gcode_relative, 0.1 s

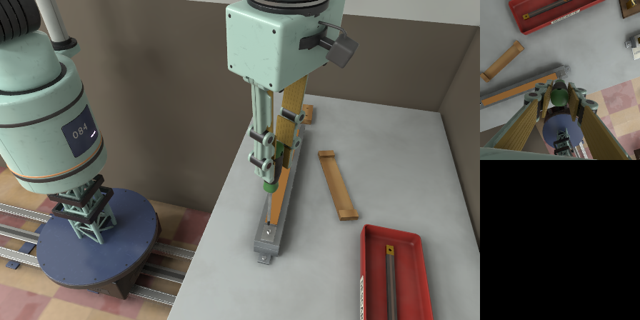R 763 -255 240, 0 0 -100, -48 -88 -1, 32. Camera 815 -641 600, -20 70 -68, 96 27 -1

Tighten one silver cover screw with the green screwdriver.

G91 G1 X1.1 Y-0.5 Z-4.3 A0.0 B0.0 C0.0 S0.1
